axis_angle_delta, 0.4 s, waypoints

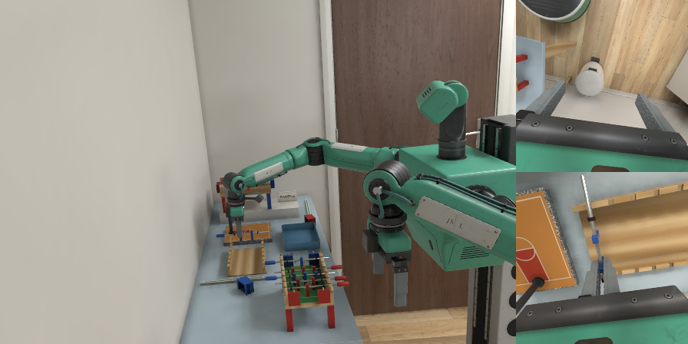R 685 -397 843, 0 0 -100, 6 100 0, 6. L 395 435 1072, 0 0 -100, 0 100 0, 110. Base. Camera 665 1196 1550, -4 -96 -28, -99 7 -9

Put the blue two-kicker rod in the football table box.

right position: -3.5 7.3 5.0; rotation: 0.07 1.00 -0.07 0.6; gripper: 0.0
left position: 0.0 0.0 0.0; rotation: -0.28 -0.96 0.00 0.1
base: 0.0 0.0 0.0
